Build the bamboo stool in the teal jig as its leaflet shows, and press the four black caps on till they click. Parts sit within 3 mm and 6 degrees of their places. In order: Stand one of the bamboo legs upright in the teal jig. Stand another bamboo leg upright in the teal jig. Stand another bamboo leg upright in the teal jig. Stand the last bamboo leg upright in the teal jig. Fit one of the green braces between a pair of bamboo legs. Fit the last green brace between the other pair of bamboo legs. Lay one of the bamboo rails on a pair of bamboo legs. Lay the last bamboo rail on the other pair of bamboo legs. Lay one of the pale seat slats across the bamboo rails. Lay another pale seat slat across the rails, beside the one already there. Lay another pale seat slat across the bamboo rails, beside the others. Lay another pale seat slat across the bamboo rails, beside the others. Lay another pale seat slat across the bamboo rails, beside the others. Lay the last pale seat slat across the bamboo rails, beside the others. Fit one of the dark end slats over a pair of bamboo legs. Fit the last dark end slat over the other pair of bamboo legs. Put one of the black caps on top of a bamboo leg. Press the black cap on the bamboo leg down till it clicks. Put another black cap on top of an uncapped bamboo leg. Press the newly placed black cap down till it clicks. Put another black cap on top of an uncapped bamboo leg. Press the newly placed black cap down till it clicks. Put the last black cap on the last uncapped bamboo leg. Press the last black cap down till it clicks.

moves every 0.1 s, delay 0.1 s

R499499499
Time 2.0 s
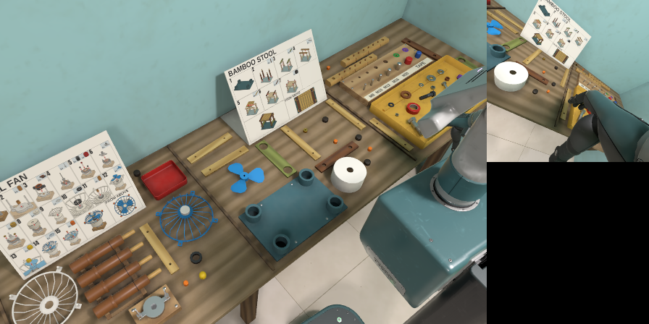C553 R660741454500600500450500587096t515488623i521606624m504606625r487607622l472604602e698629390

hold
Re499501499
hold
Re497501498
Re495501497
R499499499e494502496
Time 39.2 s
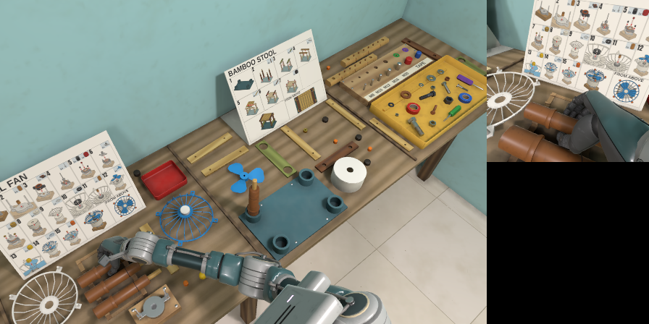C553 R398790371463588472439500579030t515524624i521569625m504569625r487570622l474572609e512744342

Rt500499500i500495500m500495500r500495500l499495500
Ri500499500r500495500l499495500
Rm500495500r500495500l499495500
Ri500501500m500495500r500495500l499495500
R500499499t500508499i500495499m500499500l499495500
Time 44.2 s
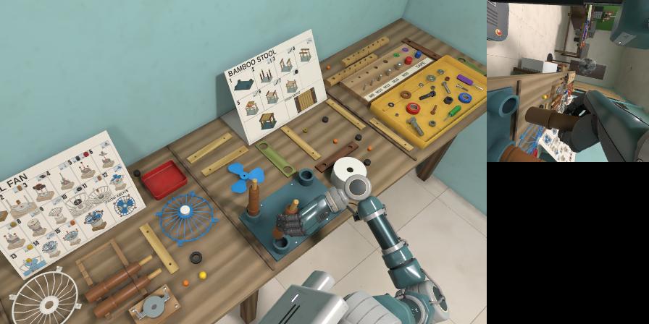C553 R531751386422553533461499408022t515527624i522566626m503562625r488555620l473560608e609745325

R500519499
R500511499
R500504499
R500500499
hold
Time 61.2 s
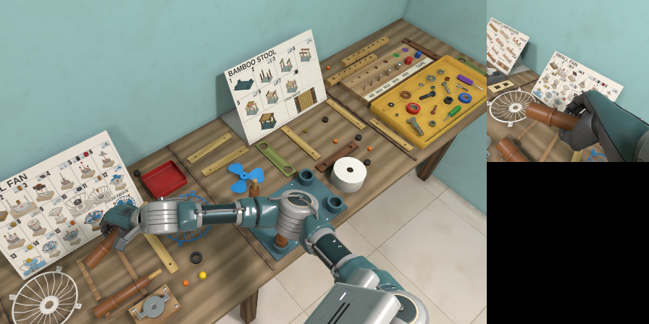C553 R419734368468594489423481561023t515530624i521569625m504566625r488561621l473564609e535710370

R525458514513489499500
R529465518513489499500
R534473521513489499500
R539480524513489500500e543487513
R542484526513489500500
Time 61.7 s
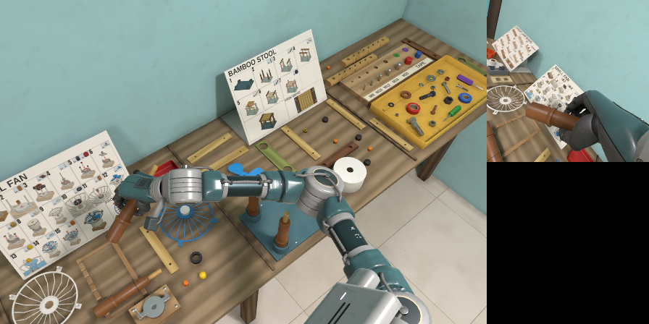C553 R434714378470595506412470538023t515530624i521569625m504566625r488561621l473563609e549699378

R544487527512489499500
R543488526512489499500
R538489523511490499500
R532491519510492499500
R522493513507495500500
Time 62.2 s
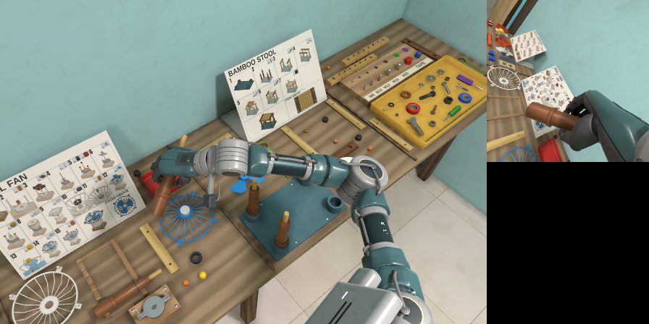C553 R459706394468592523407465510023t515530624i521569625m504565625r488561621l473563609e576694381

R514495508504497500500
R506498503502498500500t501530488m501490496r500499500l500499500
hold
hold
R500499498
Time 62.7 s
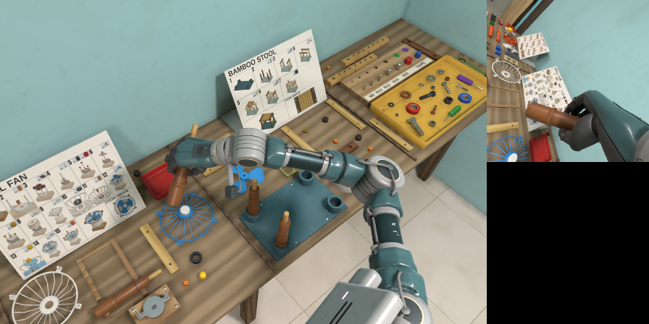C553 R464705398466590527407464503023t515530624i521569625m504566625r488561621l473563609e580694381

hold
B499495500
B496485500
B493473499
R504499500500500500500 B491464499
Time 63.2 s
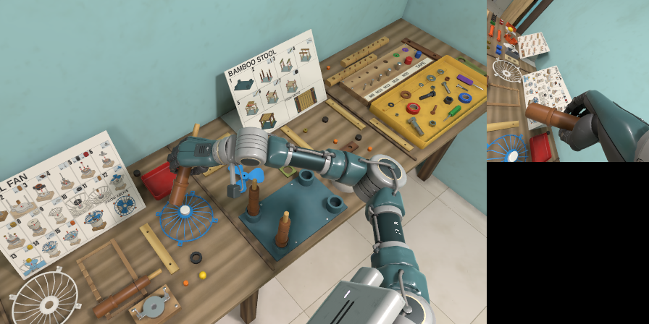C553 R466705399467590527407465503023t515530624i521569625m504566625r488561621l473563609e583694382

B489457499
B488454499
B488455499
B489459499
B491465499
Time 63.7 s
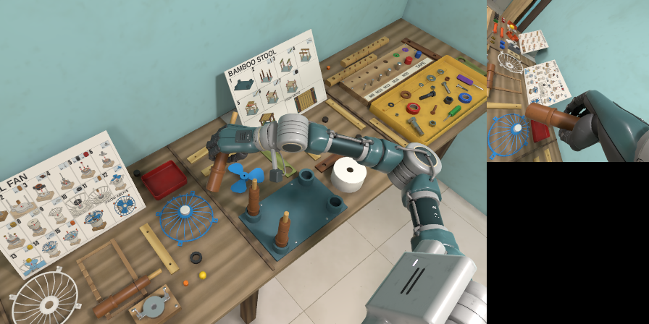C553 R491705410467590527407464504023t515530624i521569625m504566625r488561621l473563609e604694391

B493473499
B496483500
hold
hold
hold
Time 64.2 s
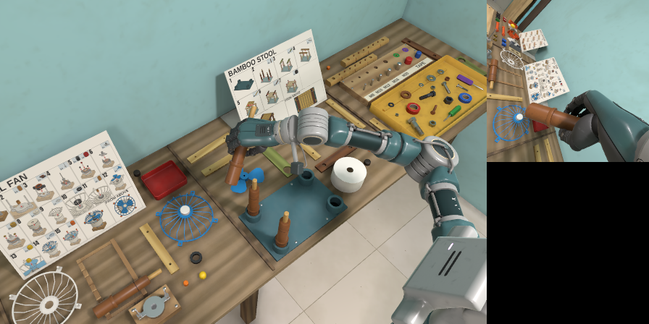C553 R500705414467590527407465504023t515530624i521569625m504566625r488561621l473563609e615694396

hold
hold
hold
hold
hold
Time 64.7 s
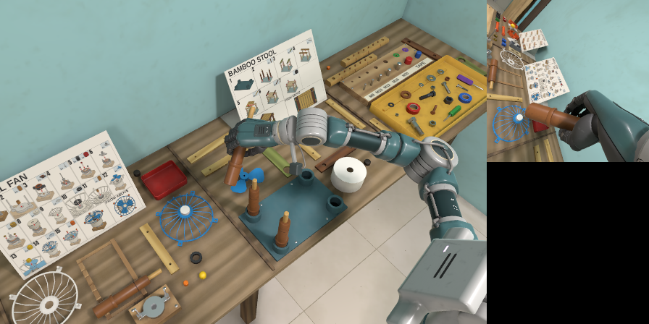C553 R500705414467590527407464504023t515530624i521569625m504566625r488561621l473563609e616694396

R500499498
R505500501502499500500
R512501506504497500500
R521504512507494500500
R529505517510492500500
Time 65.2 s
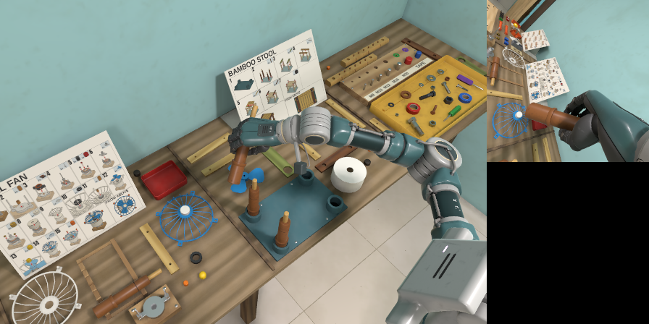C553 R503705416466589529407465499023t515530624i521569625m504566625r488561621l473563609e619695396

R537507522512490499500
R542508525514488499500
R545510527515487499500
R544510527515487500500
R541514526515488500500
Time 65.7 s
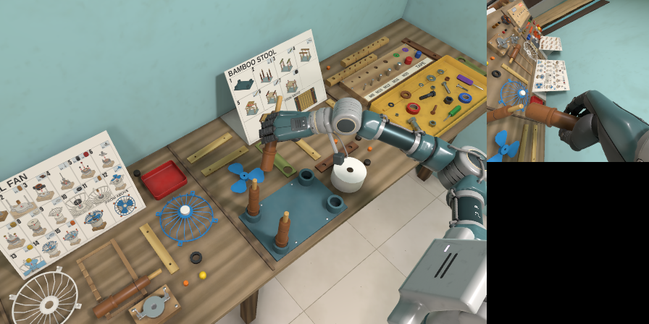C553 R525710430459581542409469472023t515530624i521569625m504566625r488561621l473563609e637697390

R539520524516488499500
R535528521516487499500
R531534519515487499500e514510490
R529540517515487499500e511510491
R527543516516488499500
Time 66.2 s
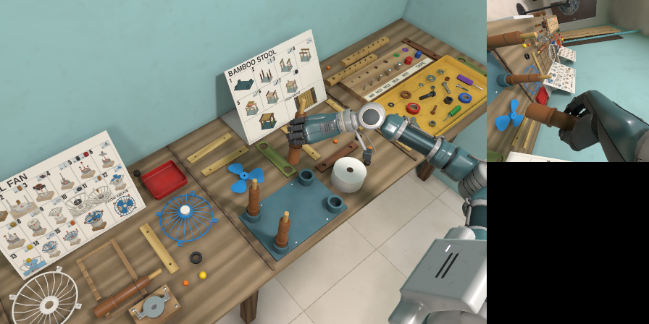C553 R544723443449568552419481445023t515530624i521569625m504566625r488561621l473563609e649701383

R525544515515488499500t502529489i499480493
R523544513514489499500
R518543510511491499500
R513541507508493499500e494516498
R507536503505496499500
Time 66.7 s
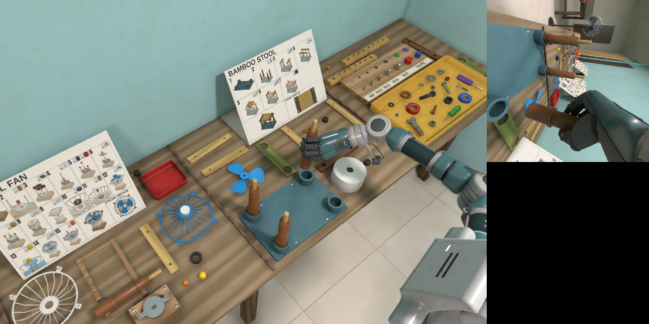C553 R555747450438555556431497427023t515529624i521568625m504565625r488561621l473563609e651710380

R503529500
R500520498501500500500
R500512499
R500505499
hold
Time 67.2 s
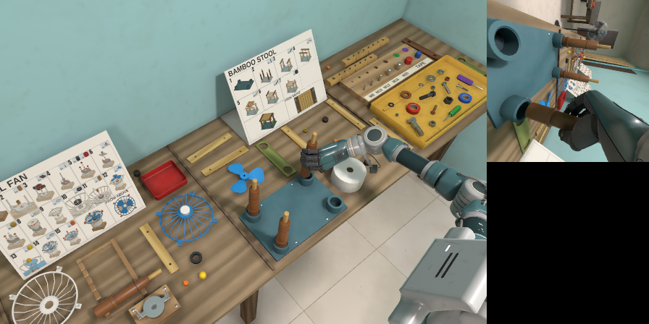C553 R557759451437554556433500426023t515529624i521568625m504565625r488561621l473563609e649716379

R500499498
R500499498
hold
R501501499
R502503500
R503503501500500499500
R502503500
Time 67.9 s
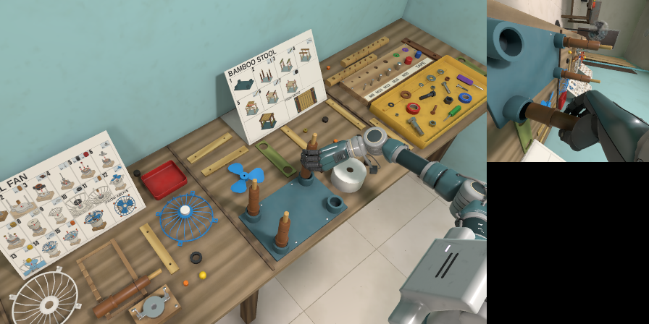C553 R557760452437554557433500426023t515529624i521568625m504565625r488561621l473563609e648716379

R501504499
R500504498
R500504499
R499505498
R499504498
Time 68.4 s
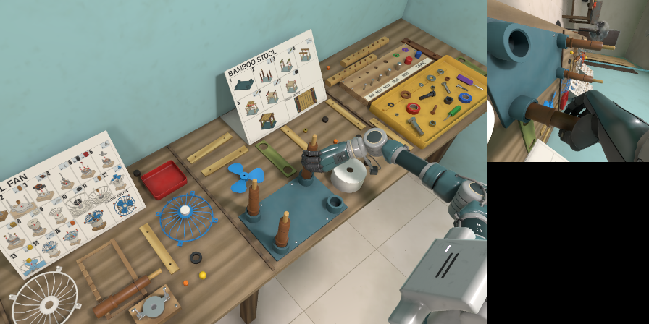C553 R558763452438554556433500426023t515529624i521568625m504565625r488561621l473563609e648717379

R500504498
R500504499
R499504499
R500504498
R500505498e496508498
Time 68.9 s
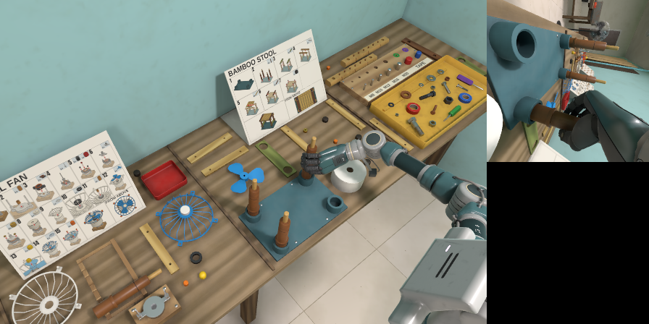C553 R558766452438554556433500426023t515529624i521568625m504565625r488561621l473563609e647719379

R500505498
R499504498
R500504499
R500504499
R500504499
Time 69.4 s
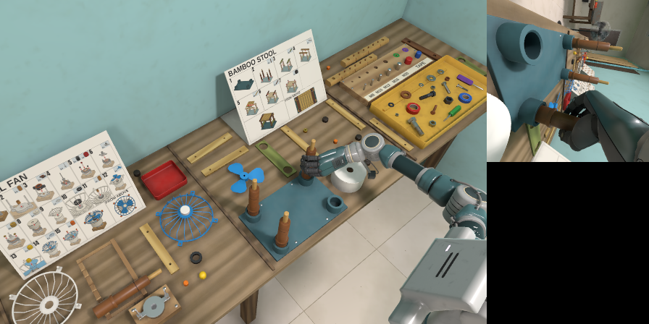C553 R558769452438554556433500426023t514529624i521568625m504565625r488561621l473563609e646721378

R500504498
R499505498
R499505498
R499507498
R500499499500500500500
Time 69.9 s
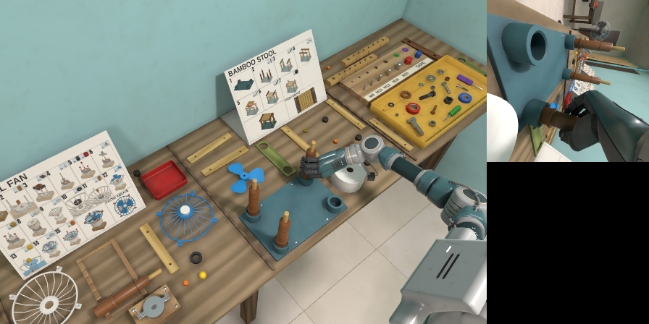C553 R558771452438554557433500426023t513529624i521568625m504565625r488561621l473563609e645723378

R500499499t505530489m501492497r499499500
hold
hold
hold
hold
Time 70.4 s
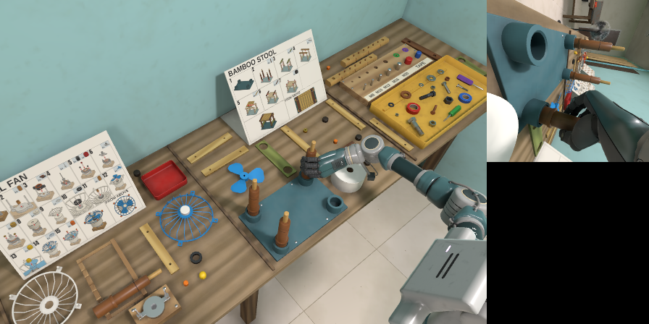C553 R558770452438554557433500426024t514528624i521568625m505565625r488560621l473563609e645723378

Rt504526491i500484495m500493497r501500500
R499500498t502511497i500493498m500497499
Rt500499500i500501500m500501500r500501500l500501500
Rm500501500
Rt500499500i500502500m500502500r499502500l500502500
Rt500499500i500502500m500502500r500503500l500503500
Rt500496500i500505500m500505500r500506500l500506500
Rt501488500i500510501m500510500r500510500l500515500
Rt501490500i500508500r500511500l500513500
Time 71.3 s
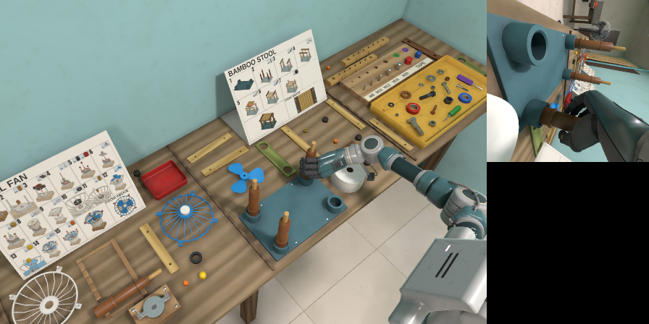C553 R558771452438554557433500426030t513525624i521572625m505569625r487564621l473567609e645723378

Rt501494500i500504500m499506500r500511500
Ri500499500
hold
hold
hold
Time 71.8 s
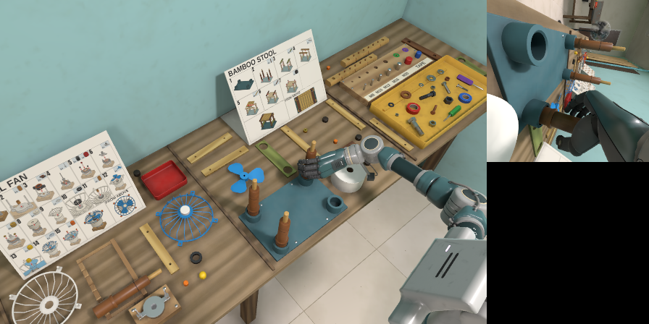C553 R558771452438554557433500426046t514516624i521578625m504577625r487578621l473580609e645723378

R503496496t501504500i500496500m500496500r501496500l500496500
R506493493t501505500i500498500m500499500
R511488487t501515498i500493499m500497499
R514482482499501499500t500501500i500499500m500499500
R511474479496503498500t500509498i500494499m500496499
R504469477494505498500t499494501i500501501m500499501
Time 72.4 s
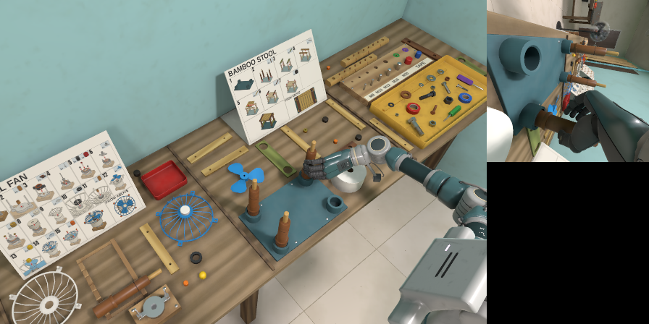C553 R562766448438555557432500426032t516526623i521572625m504575625r488574621l473576609e652718375

R492465478491508497500
R483464480488510496500
R477462482487511495500i500501500
R475462483487512495500
R474462483486513495500
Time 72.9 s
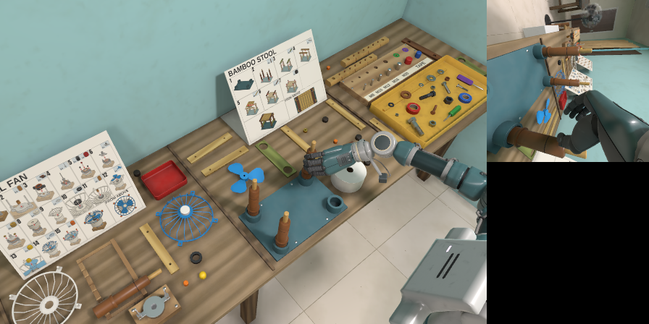C553 R558749437451568554422493438038t514521624i521573626m504574626r488574621l473576609e659705375

R474463482486513495500e488489512
R472467480486512495500e483494514
R470472479486512496500
R467479478486513496500
R465484476486513495500
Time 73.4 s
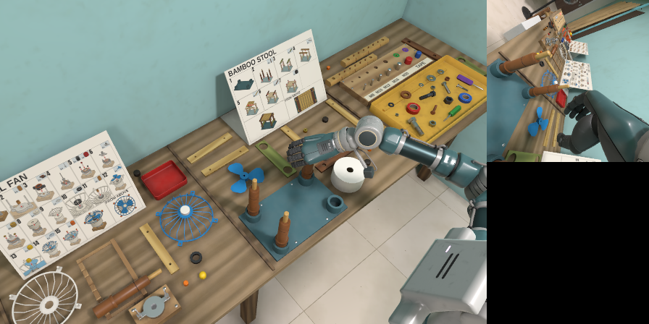C553 R544732428470585544409488461038t514521624i521573626m504574626r488574621l473576609e651701382

R463488474486513495500
R462491474486513495500
R462492474486512495500
R462492474486512495500
R462492474486513495500e456497511
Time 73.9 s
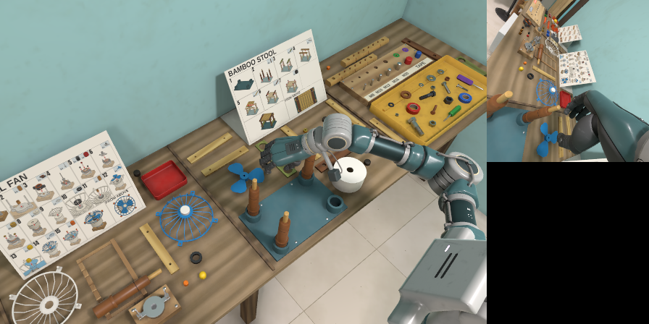C553 R525726415487596526401490486038t514521624i521573626m504574626r488574621l473576609e631703391

R463493474487512495500e457494509
R467494477489511496500
R472495481490509497500
R480496486493507498500
R488497490496504498500
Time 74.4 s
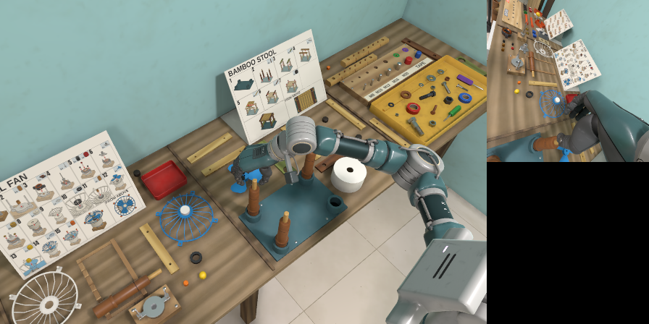C553 R507723402498600504400498509038t514521624i521573626m504574626r488574621l473576609e609701396

R495498494498502499500
hold
hold
B500501500
B504509500
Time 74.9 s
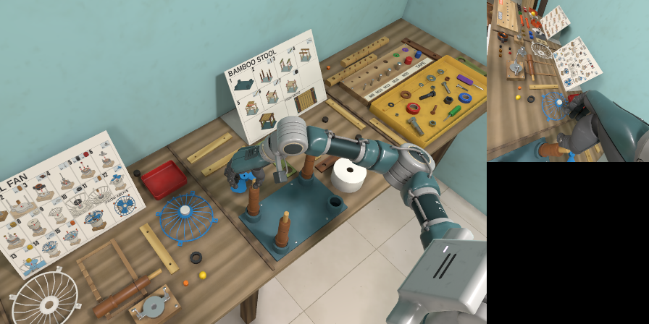C553 R504722400500600500401500513038t514521624i521573626m504574626r488574621l473576609e605700396

B509523500
B515537500
B518545500
B518545500
B515537500
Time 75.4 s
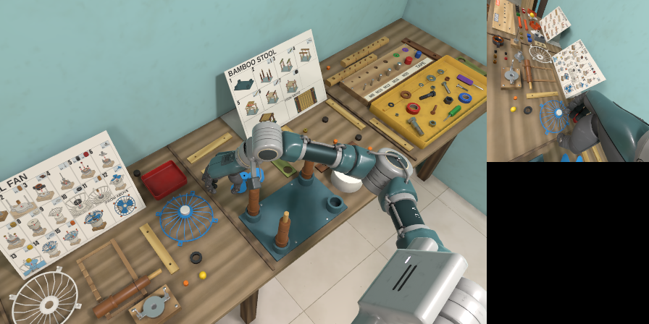C553 R486722395501600500401501513038t514521624i521573626m504574626r488574621l473576609e590700392

B509522500
hold
hold
hold
hold
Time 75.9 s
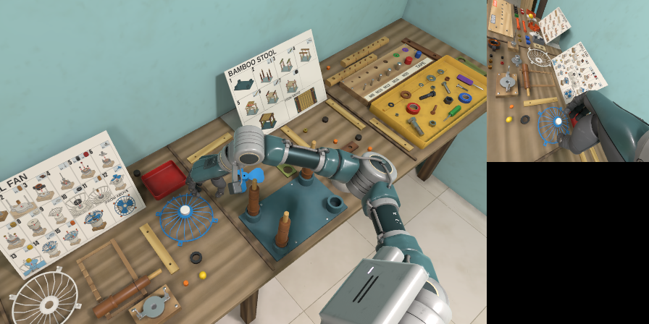C553 R479722393500600500401500513038t514521624i521573626m504574626r488574621l473576609e580700389

hold
hold
hold
hold
R495500495499502500500
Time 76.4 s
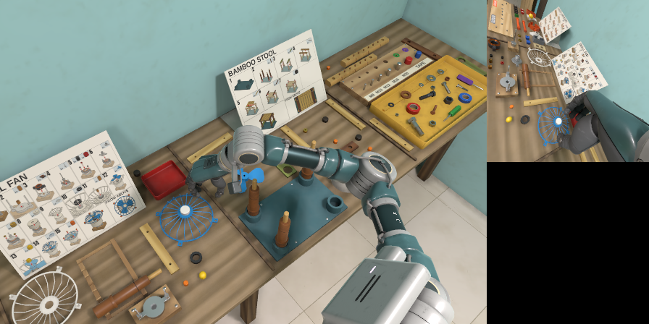C553 R479722393500600500401500513038t514521624i521573626m504574626r488574621l473576609e580700389

R488502490498504501500
R478504483496506501500
R470505478495509501500
R462506473493511502500
R458507469492513502500
